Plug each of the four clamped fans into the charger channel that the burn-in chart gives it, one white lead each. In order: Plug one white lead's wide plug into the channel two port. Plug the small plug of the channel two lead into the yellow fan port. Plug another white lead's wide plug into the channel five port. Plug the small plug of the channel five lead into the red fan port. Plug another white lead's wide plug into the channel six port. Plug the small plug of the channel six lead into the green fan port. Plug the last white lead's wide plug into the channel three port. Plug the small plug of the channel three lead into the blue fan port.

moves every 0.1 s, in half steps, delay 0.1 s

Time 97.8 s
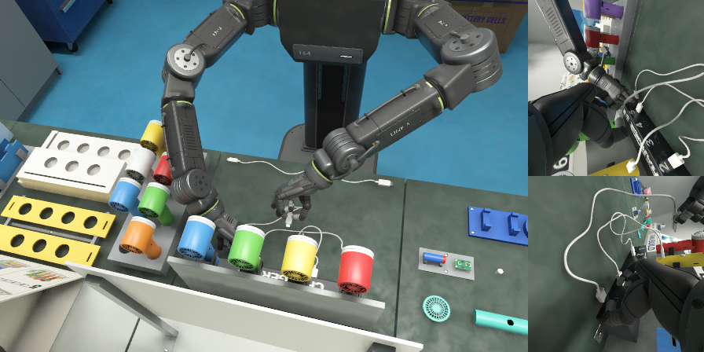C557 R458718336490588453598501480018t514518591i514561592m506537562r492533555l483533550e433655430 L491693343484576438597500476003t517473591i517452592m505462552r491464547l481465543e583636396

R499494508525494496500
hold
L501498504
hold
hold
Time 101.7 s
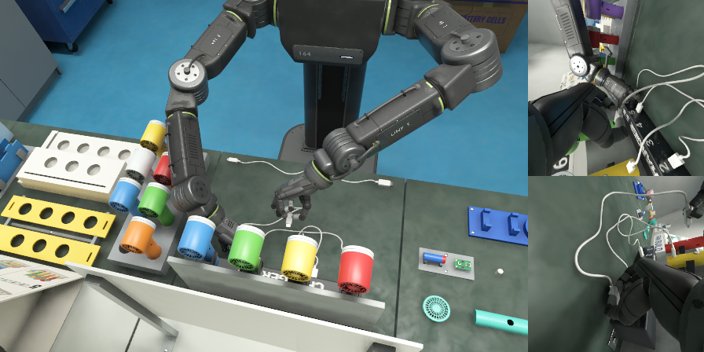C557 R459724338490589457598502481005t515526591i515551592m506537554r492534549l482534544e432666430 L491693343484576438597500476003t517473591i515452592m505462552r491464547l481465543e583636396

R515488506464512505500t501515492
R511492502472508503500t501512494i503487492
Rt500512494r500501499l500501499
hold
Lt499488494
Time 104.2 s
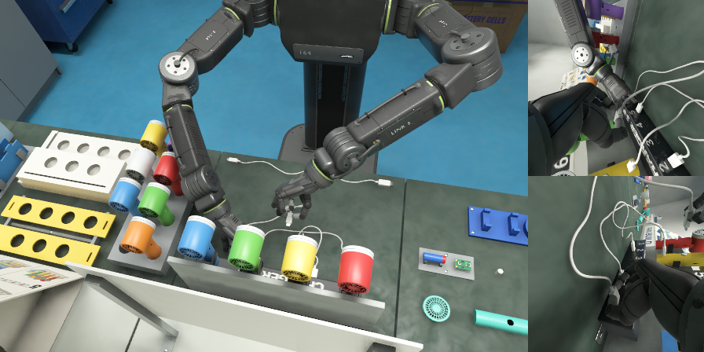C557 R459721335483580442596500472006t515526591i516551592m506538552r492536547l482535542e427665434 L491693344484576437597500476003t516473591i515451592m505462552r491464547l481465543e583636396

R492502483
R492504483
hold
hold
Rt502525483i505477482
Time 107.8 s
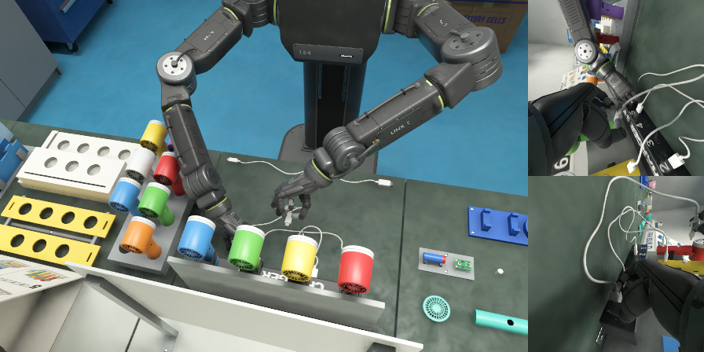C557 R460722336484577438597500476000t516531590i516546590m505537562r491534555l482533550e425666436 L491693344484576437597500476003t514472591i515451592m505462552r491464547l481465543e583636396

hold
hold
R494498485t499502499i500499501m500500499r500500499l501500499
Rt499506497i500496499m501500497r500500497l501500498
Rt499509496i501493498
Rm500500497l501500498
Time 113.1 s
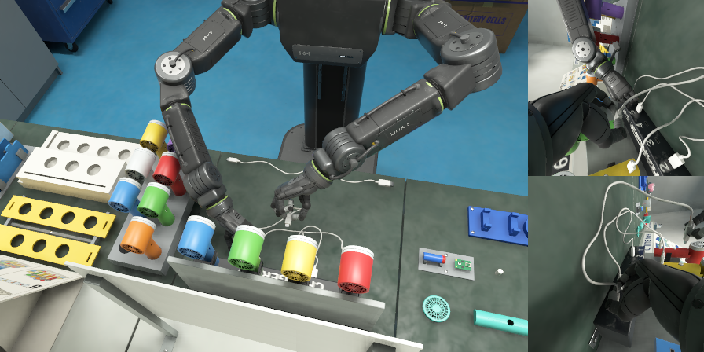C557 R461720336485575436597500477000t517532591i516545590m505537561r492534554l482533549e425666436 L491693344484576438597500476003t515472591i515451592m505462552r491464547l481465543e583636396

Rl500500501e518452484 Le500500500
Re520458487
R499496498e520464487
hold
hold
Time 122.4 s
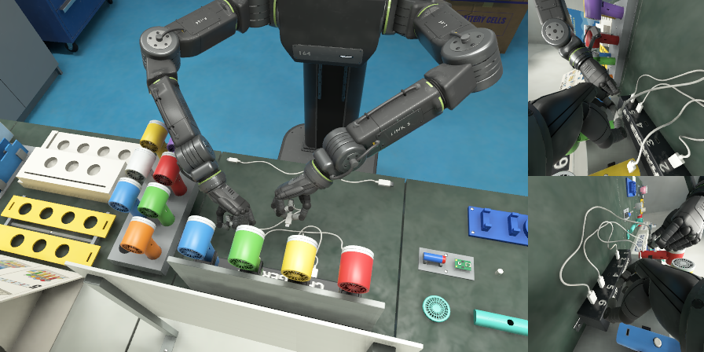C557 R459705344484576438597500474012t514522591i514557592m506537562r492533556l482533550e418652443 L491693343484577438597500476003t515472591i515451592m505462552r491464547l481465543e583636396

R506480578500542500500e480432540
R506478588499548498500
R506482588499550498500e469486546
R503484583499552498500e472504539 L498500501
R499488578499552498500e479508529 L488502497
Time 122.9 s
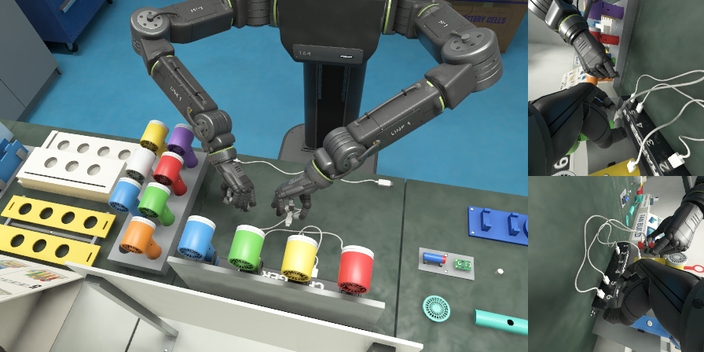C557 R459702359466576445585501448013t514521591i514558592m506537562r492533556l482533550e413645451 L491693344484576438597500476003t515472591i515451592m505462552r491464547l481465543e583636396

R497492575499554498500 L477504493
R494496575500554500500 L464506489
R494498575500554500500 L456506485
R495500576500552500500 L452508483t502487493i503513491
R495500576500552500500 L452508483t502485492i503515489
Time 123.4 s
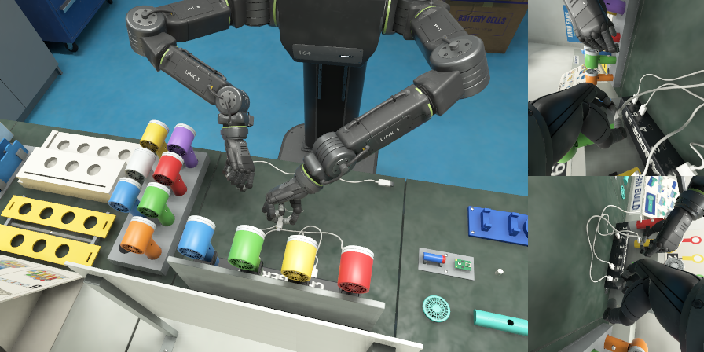C557 R458700374449577460561499421013t514521591i514558592m506537562r492533556l482533550e409646456 L485694341484577438597500476003t515472591i515451592m505462552r491464547l481465543e578639395

R495500576501552502500e512488486 L457508483t502482490i504517487
R495500576501552502500e521468479 L460508480t502480488i504519485
R497500575501552502500e543422470 L467508477t503478486i505521483
R497500575503552500500e570376467 L476510475t503476483i505522480
R494500575504554502500e597348466 L482510476
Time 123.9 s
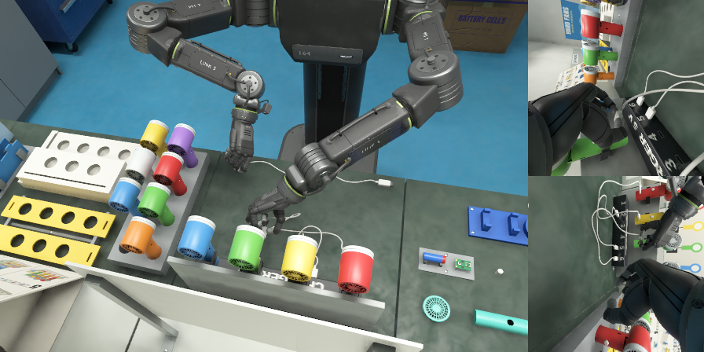C557 R456701390440577479530498405013t514521591i514558592m506537562r492533556l482533550e411643454 L476696337484577438597500476003t515472591i516451592m505462552r491464547l481465543e569645394

R490500576504554502500e614350471 L489510476
R487498575502556503500e615376476 L493510478
R483498570502556503500e605404480 L495508481
R481502555502554503500e588436481 L496508485
R478504537502550503500e568460481 L499506488t503478485i505521482
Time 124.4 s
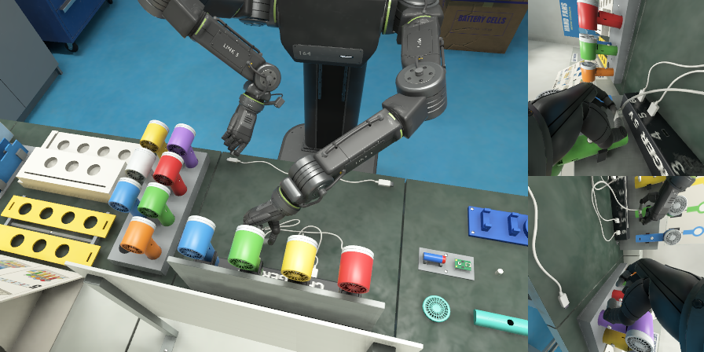C557 R454701405436577502495499400013t514521591i514558592m506537562r492533556l482533550e431616449 L474698332484577438597500476002t515472591i516451592m505462552r491464547l481465543e563652394

R483506520501536502500e544482485 L500504493t502482488i504518486m500499499r500499499l500499499
R490502510 Lt501486492i503514490
Lt500489494i503512492
Ll501500500
Lm500500501
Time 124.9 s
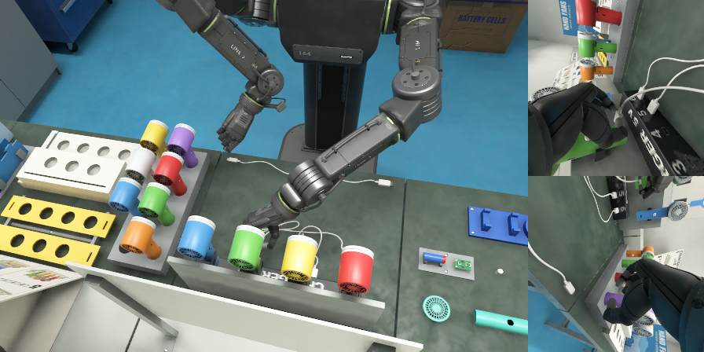C557 R452702409438577515476499403013t514521591i514558592m506537562r492533556l482533550e439611447 L474699330484577438597500476003t516472591i515451592m505461552r492463546l481464542e562654394

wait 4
R501500502 L502496503
hold
hold
R501500502
hold
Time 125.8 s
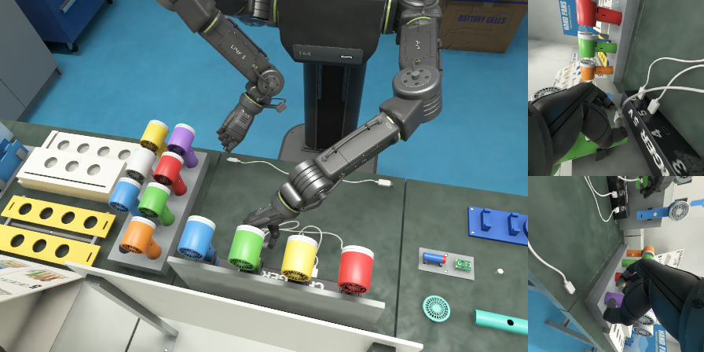C557 R452702409438577515476499403013t514521591i514558592m506537562r492533556l482533550e439611447 L474699330484576438597500476003t516473591i515452592m505461552r492463546l482464542e562654394

hold
L504498495500504497500
L503498488499506496500
L504498485499506496500
L502500486t499487493i503513492m500501500r500501500
L503498490i503512492
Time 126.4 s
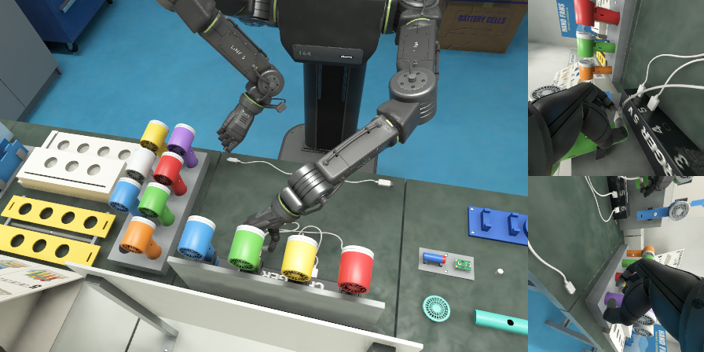C557 R452702409438577515476499403013t514521591i514558592m506537562r492533556l482533550e439611447 L474699328484577438596498473003t516473591i515452592m505461553r492463546l482464542e560655394

Lt499488494
L504498499
L508498497t500487493i503513491
Lt501484491i504515489
L509500496t501482489i504517487
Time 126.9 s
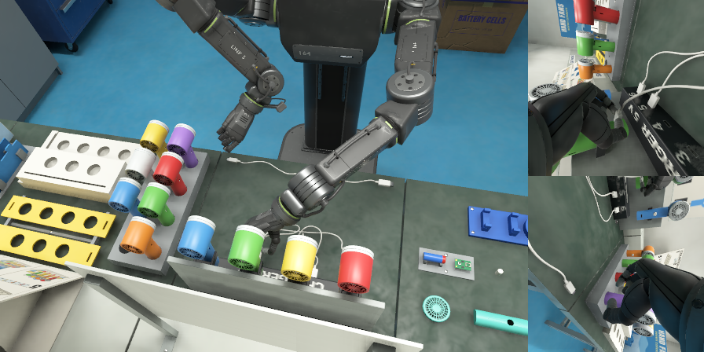C557 R452702409438577515476499403013t514521591i514558592m506537562r492533556l482533550e439611447 L474699327484577438596498473003t515473591i515451592m505462553r492464546l482464542e559657395

L506500495498500497500t502480488i505519486
L502500493497500492500t502478486i505521484
L500500493497500490500t503476483i506522481
L498500491496498488500
L497502490496498488500
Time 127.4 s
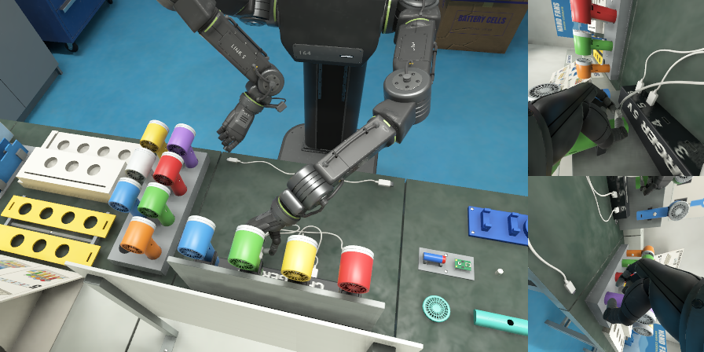C557 R452702409438577515476499403013t514521591i514558592m506537562r492533556l482533550e439611447 L475699326487576437596494473003t516472590i515452591m505462553r492464546l482464542e557656395

L499502488497500490500i506522482
L499504486
L501504484499500496500
L502506486
hold
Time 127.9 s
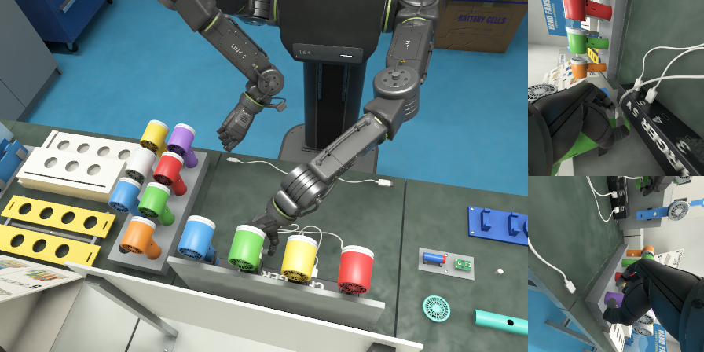C557 R452702409438577515476499403013t514521591i514558592m506537562r492533556l482533550e439611447 L474698325491576436596488473003t519472590i515452591m505462553r492464546l482464542e552657397

hold
hold
hold
hold
L502500499t498476483i505522482
L501500502
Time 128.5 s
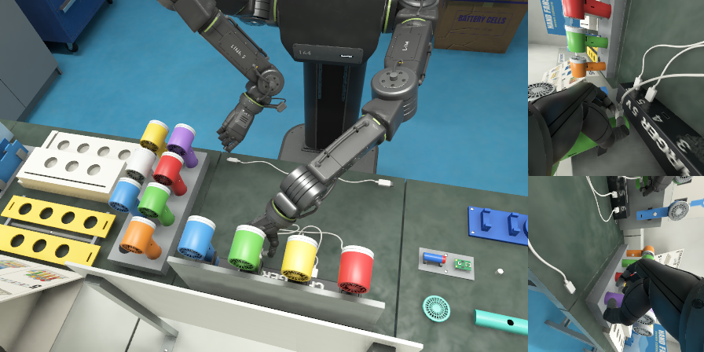C557 R452702409438577515476499403013t514521591i514558592m506537562r492533556l482533550e439611447 L474699325491576436596488473003t519472590i515452591m505462553r492464546l482464542e551657397

L500500507
L501500514500500503500
L499500521502502513500
L497500525505504524500t498477484i504521483
L500498520507502522500t499481488i504518487
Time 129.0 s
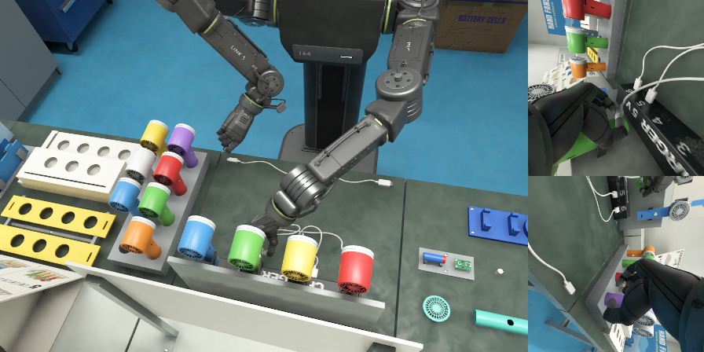C557 R452703409438577515476499403013t514521591i514558592m506537562r492533556l482533550e439611447 L473699326490576436596490473003t516472591i516451592m505462553r492464546l482464542e554656396

Lt499484489i503517488
Lt501485490i503516488r500499500
Lt500489494i502513492
Li502512492
L501498504
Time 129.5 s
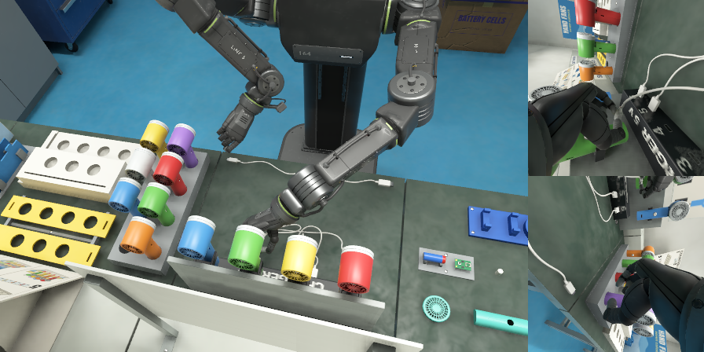C557 R452702409438577515476499403013t514521591i514558592m506537562r492533556l482533550e439611447 L473699328482577438596500472003t513472590i516451592m505462553r492463546l482464542e559657394

hold
hold
hold
L503498500503496508500e503502500
L503498498506492515500t503488494i501511493
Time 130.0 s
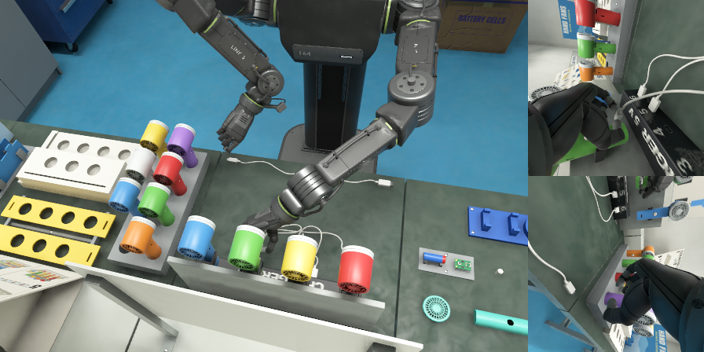C557 R452702409438577515476499403013t514521591i514558592m506537562r492533556l482533550e439611447 L473699328482577438596500472003t512473590i517452592m505462553r492463546l482464542e559657394

L505498496510488520500
L505498496511486522500
L504498495
L502498493504494509500
L500498493
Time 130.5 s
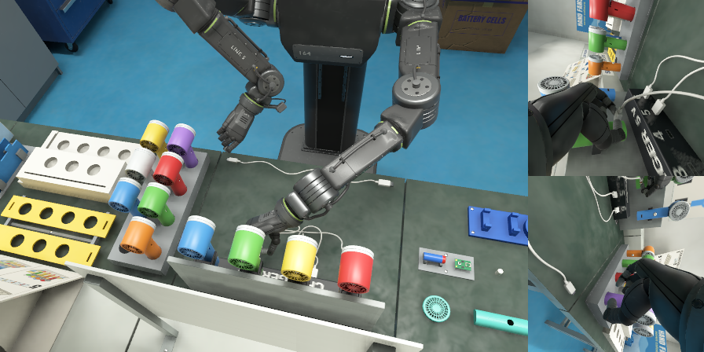C557 R452702409438577515476499403013t514521591i514558592m506537562r492533556l482533550e439611447 L473699327478578442597513480003t512473590i515452592m505462553r492463546l482464542e562659394

L500498493
L501498494
L504498495t503487493i503512492
L506500495t503484491i503515490r500501500
L509500496t504482489i504517488
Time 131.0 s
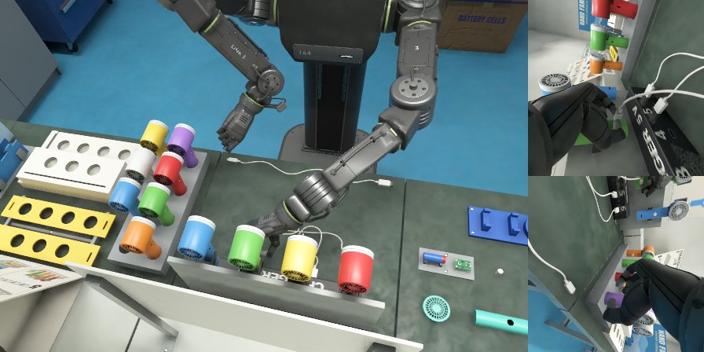C557 R452702409438577515476499403013t514521591i514558592m506537562r492533556l482533550e439611447 L473699326477578442597514480003t513473590i515452592m505462553r492463546l482464542e560660394

L511500494t504479487i504519486
L511500494t505477485i505520484
L508500494500500497500t504475483i505522482
L505500494501500494500
Lt504476483
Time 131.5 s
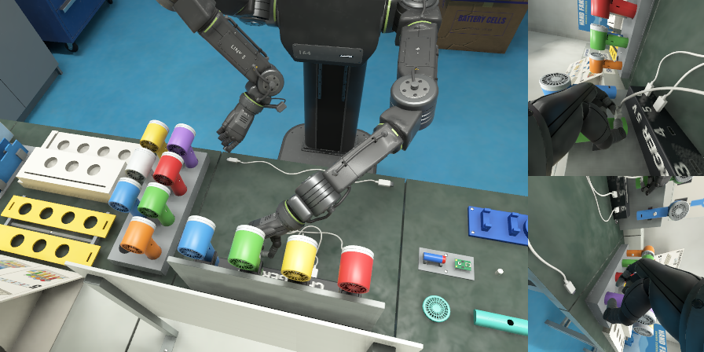C557 R452702409438577515476499403013t514521591i514558592m506537562r492533556l482533550e439611447 L474699326477578441597513480003t514472590i516452592m505462553r492464547l482464542e561660394

hold
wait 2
L503500498501498502500
L504502502502498503500
L502502503
L500502503502500503500
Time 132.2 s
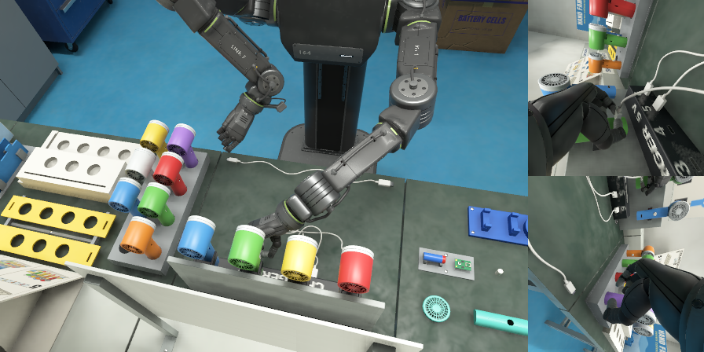C557 R452702409438577515476499403013t514521591i514558592m506537562r492533556l482533550e439611446 L474699326478577441597512480002t514472590i516451592m505462553r492464546l482464542e560660394

L497500502
L496500501
hold
L500500500
L503502498
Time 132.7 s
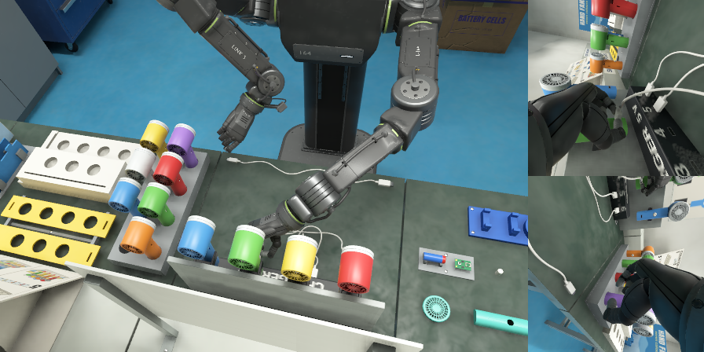C557 R452702409437577515476499403013t514521591i514558592m506537562r492533556l482533550e439611446 L473699326476577441597514480002t513472590i516451592m505462553r492464546l482464542e561661394

L506502498
L505502496
L504502495
hold
hold
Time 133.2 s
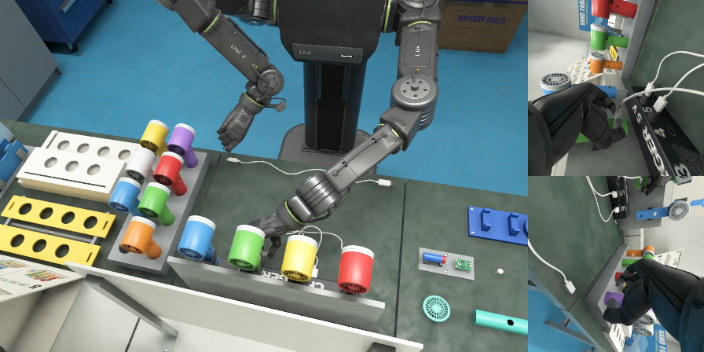C557 R452702409438577515476499403013t514521591i514558592m506537562r492533556l482533550e439611447 L473699326476577441597514480002t513472590i516451592m505462553r492464546l482464542e561661394

hold
L505500496
L506500495
Lt505476482
L508500494
L507500492502498499500
L504500492502498496500
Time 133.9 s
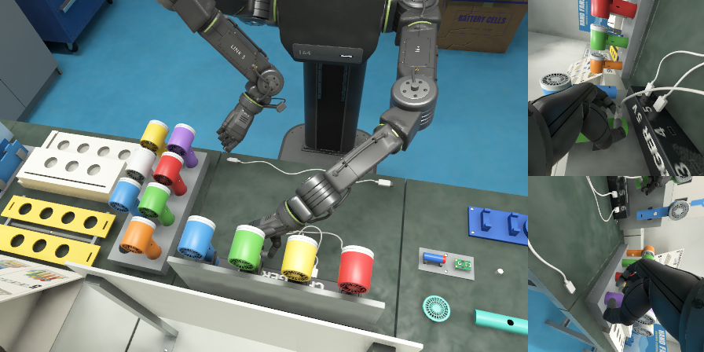C557 R452702409438577515476499403013t514521591i514558592m506537562r492533556l482533550e439611446 L473699326476577441597514479002t514472590i516451592m505462553r492464547l482464542e561661394

L503500490
L502502489501498494500
L502502489
hold
hold
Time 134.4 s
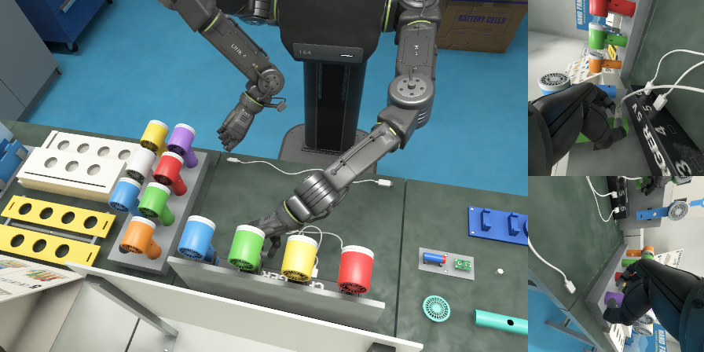C557 R452702409437577515476499403013t514521591i514558592m506537562r492533556l482533550e439611446 L473699325478577440597512480002t515472590i516451592m505462553r492464546l483465541e559661394

L503502490503500498500
hold
hold
hold
L502502496503498500500
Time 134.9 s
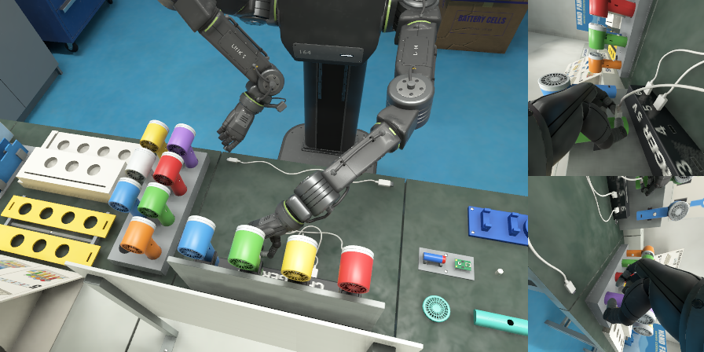C557 R452702409437577515476499403013t514521591i514558592m506537562r492533556l482533550e439611446 L473699325478577440597512479002t515472590i516451592m505462553r492464546l483465541e559661394

L504500502505498504500
L503500508
L502500513504502502500
L502498516503512500500
L500498517502520499500
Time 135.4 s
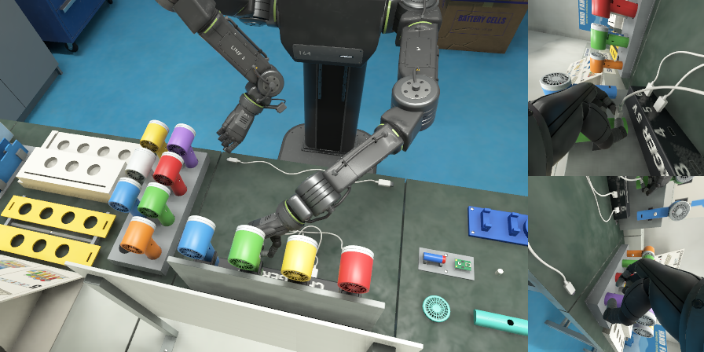C557 R452703409438577515476499403013t514521591i514558592m506537562r492533556l482533550e439611446 L473699326476577441597514480002t515472590i516451592m505462553r492464547l482464542e561660394

L502498513502520499500
L502498509t502479486i504520485r499499500
Lt501484490i503516489m500499499r499499499
Lt501488493i502512492
hold
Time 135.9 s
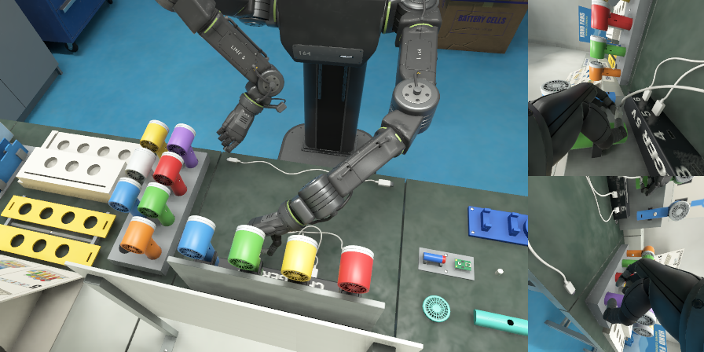C557 R452702409438577515476499403013t514521591i514558592m506537562r492533556l482533550e439611447 L473699328471578445595514470003t515472591i516451592m505462552r491463546l482464542e561663394

hold
hold
hold
hold
hold
L500498500489498498500e502490499
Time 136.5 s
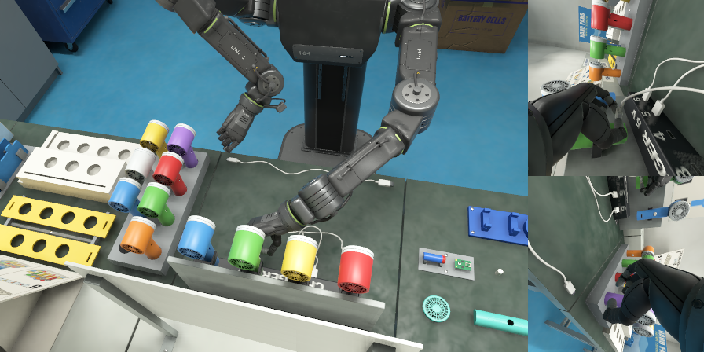C557 R452702409438577515476499403013t514521591i514558592m506537562r492533556l482533550e439611447 L473699328471578445595514470003t515472590i518452592m505461552r491463546l482464542e561663394

L499498498480498497500
L499498496478498497500t502488494i500511493m500501501r500500501
L501496494482498499500
L501498494
L501498494
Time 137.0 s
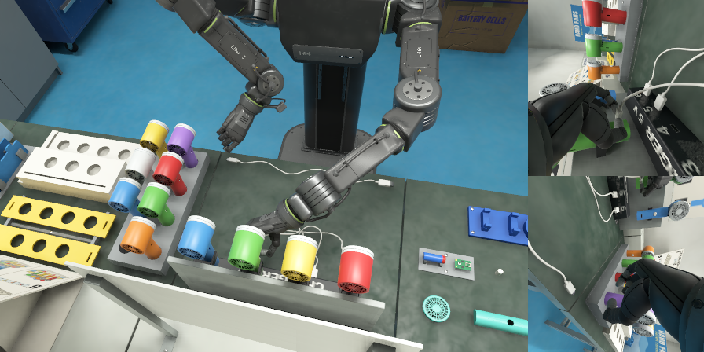C557 R452702409438577515476499403013t514521591i514558592m506537562r492533556l482533550e439611447 L473699326473572436595509470003t515473590i518452592m505462552r491463547l482464542e562661394

L502500496496500498500
L503500498
L506498498t502487493i500512492
L508500497499498498500t502484492i500514491
L508500497500496500500t502482490i501517489
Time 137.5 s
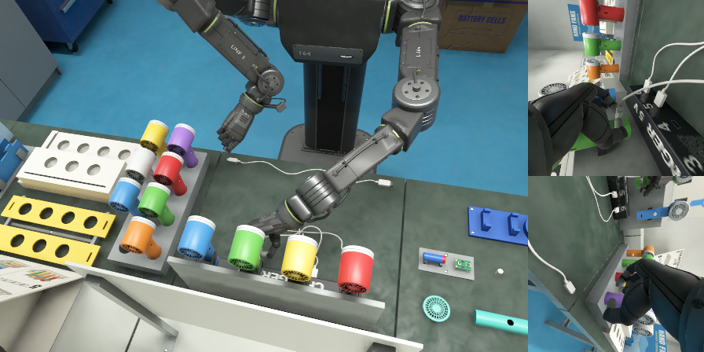C557 R452702409438577515476499403013t514521591i514558592m506537562r492533556l482533550e439611447 L473699325473571434595508470003t516473590i516451591m505462553r491463547l482464542e562661394

L508500497t502479488i504518487
L508500497500494500500t502477485i504520485
L508500497499494498500t502476483i505522482
L506500495498492497500
L504500495499492496500
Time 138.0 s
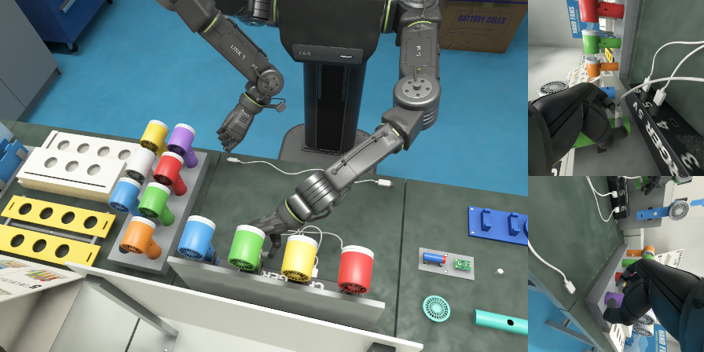C557 R452702409438577515476499403013t514521591i514558592m506537562r492533556l482533550e439611447 L473699325476570433596507473003t517472590i516451592m505462553r491463547l482464542e562660394

hold
hold
L505500494
hold
hold
L505500494
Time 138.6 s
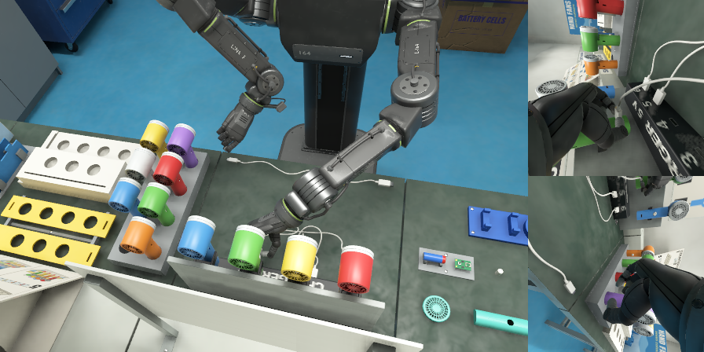C557 R452702409438577515476499403013t514521591i514558592m506537562r492533556l482533550e439611447 L473699325479571433597506476002t517472590i515451592m505462553r491463547l482464542e561658394

L505500494499500498500
L504500495495500494500
L504502495492502489500
L504502495491502484500
L504502495491502484500
L504502495492500483500
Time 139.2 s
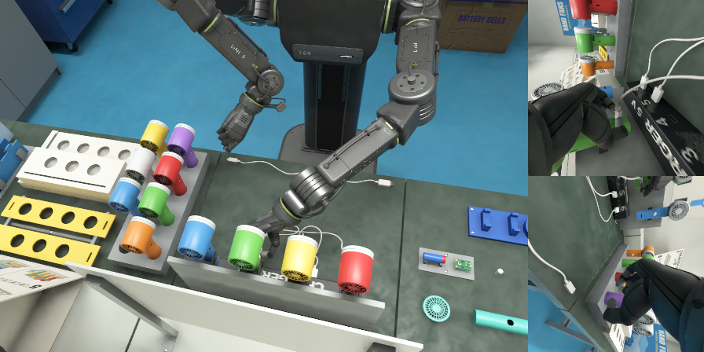C557 R452702409438577515476499403013t514521591i514558592m506537562r492533556l482533550e439611447 L473699325482569430597499474002t517472590i515451592m505462553r491463547l482464542e560657394

L504502495495500486500
hold
hold
hold
L503500498502500509500
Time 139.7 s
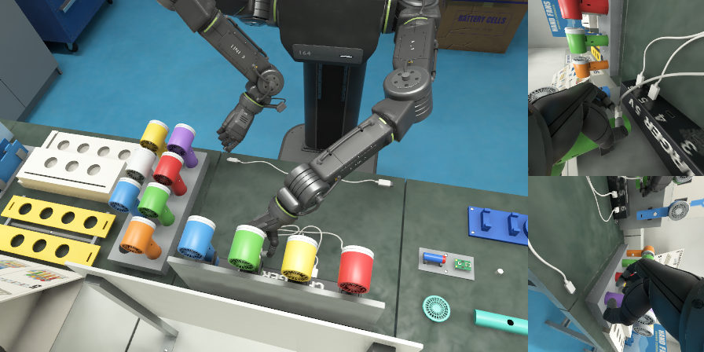C557 R452702409438577515476499403013t514521591i514558592m506537562r492533556l482533550e439611447 L473699325487568428596491474002t517472590i515451592m505462553r491463547l482464542e558656395

L503500500506500518500
L503502500507500522500
L500502500507500520500
L502502499
L504502499503500508500
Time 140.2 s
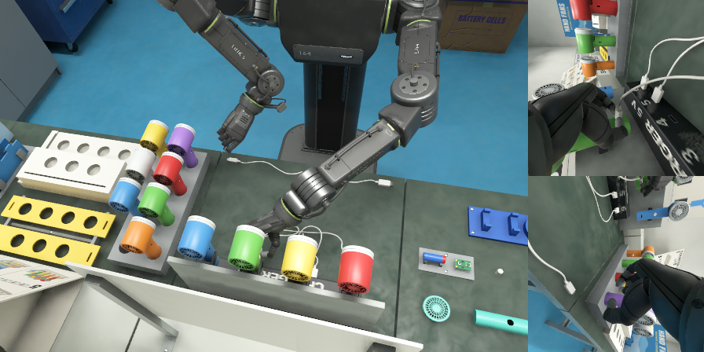C557 R452702409437577515476499403013t514521591i514558592m506537562r492533556l482533550e439611447 L473699325480569431596502474003t517472590i515451592m505462553r491463547l482464542e561658394

L506504498
L506504498
hold
L503504498499500498500
L502504496
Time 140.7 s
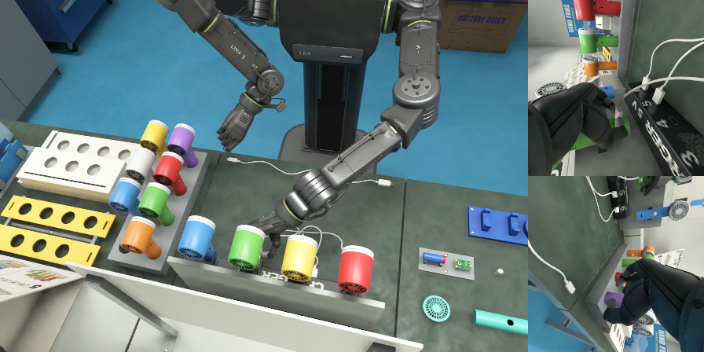C557 R452702409438577515476499403013t514521591i514558592m506537562r492533556l482533550e439611447 L473699325478569431596505474002t517472590i515451592m505462553r491463547l482464542e562659394

L501502494499498496500
hold
Lt500476482
L504502495500500500500
hold
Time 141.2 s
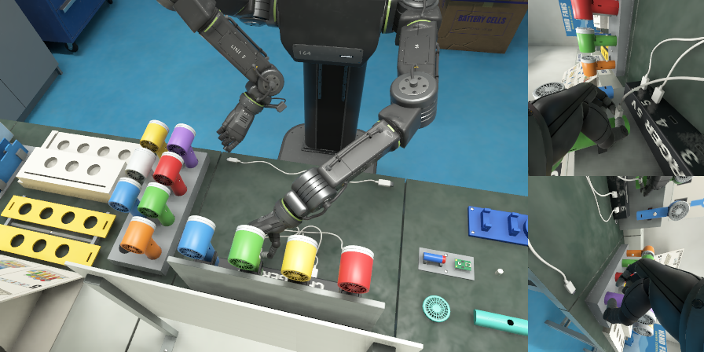C557 R452702409438577515476499403013t514521591i514558592m506537562r492533556l482533550e439611447 L473699325480569431597503474002t517472590i515451592m505462553r491463547l482464542e561659394

hold
hold
L502502499501496502500
L500502500
L497500502501494502500
L496500501
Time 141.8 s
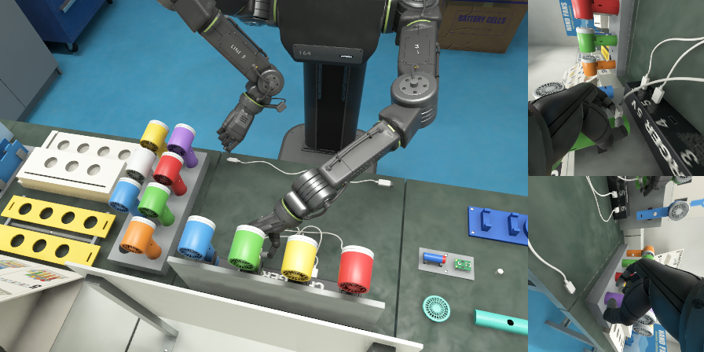C557 R452702409438577515476499403013t514521591i514558592m506537562r492533556l482533550e439611447 L473699325480569431597503475002t517472590i515451592m505462553r491463547l482464542e561659394

L494500502
hold
L496500498
L499502496499502498500
L500502493
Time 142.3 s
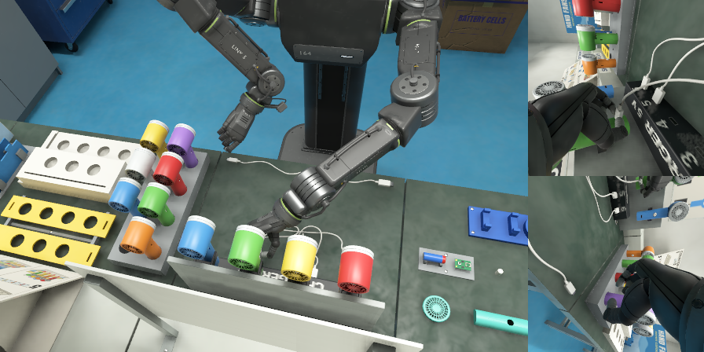C557 R452702409437577515476499403013t514521591i514558592m506537562r492533556l482533550e439611447 L473699325481569431597504477002t517472590i515451592m505462553r491463547l482464542e561658394

L503502490498504497500
L502502489
L503502488499504496500
hold
hold
